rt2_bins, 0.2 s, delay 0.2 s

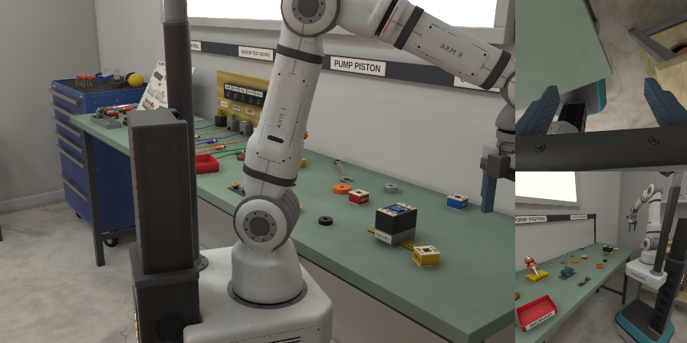R 424 -231 209, 0 0 -100, 1 -100 0, 88. Camera -245 -931 567, 28 91 -30, 96 -30 -1

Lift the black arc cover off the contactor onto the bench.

0 126 166 119 128 128 136 65
